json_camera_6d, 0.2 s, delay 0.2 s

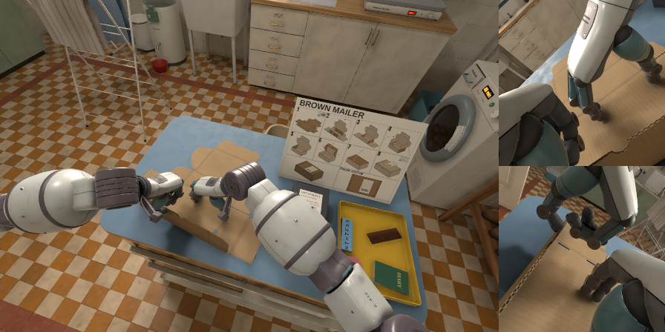R -132 134 786, -5 60 80, -85 -44 28, 97, tips 22 -1 153, 30 116 154, 6 117 154. L -252 122 743, -15 62 77, -46 64 -61, 3, tips 24 -24 133, 29 -40 104, 8 -54 93. Base. Camera 730, 5 -61 -79
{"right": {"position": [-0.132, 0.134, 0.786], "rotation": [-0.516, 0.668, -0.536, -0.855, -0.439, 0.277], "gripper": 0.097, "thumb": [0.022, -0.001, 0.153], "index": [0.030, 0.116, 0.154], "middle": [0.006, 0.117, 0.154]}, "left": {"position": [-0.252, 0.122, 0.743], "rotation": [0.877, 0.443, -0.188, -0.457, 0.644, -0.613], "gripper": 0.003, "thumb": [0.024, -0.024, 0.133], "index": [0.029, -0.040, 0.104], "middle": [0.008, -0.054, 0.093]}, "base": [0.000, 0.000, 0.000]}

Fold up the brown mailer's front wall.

{"right": {"position": [-0.129, 0.150, 0.798], "rotation": [-0.518, 0.655, -0.550, -0.855, -0.426, 0.297], "gripper": 0.082, "thumb": [0.025, 0.006, 0.154], "index": [0.030, 0.115, 0.154], "middle": [0.007, 0.105, 0.155]}, "left": {"position": [-0.240, 0.114, 0.775], "rotation": [0.877, 0.442, -0.187, -0.457, 0.648, -0.609], "gripper": 0.002, "thumb": [0.024, -0.025, 0.133], "index": [0.029, -0.040, 0.104], "middle": [0.008, -0.054, 0.092]}, "base": [0.000, 0.000, 0.001]}
